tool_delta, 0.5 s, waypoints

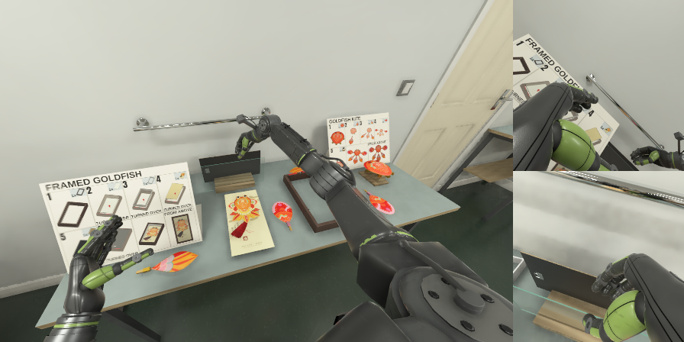R -79 404 662, -45 89 -12, -26 1 97, 33, tips 16 25 123, 21 72 125, 4 75 125, -12 74 122, -28 76 110. L -284 348 217, 55 -10 83, 81 29 -51, 96, tips 15 12 123, 21 -106 124, 4 -106 125, -13 -107 122, -28 -104 102. Base. Camera 603, 0 60 80, 100 0 0

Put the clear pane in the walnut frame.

R503504557501500499498t500497501i500499500m500496500r500497500l500498500 L500500500500500500500 B500500500
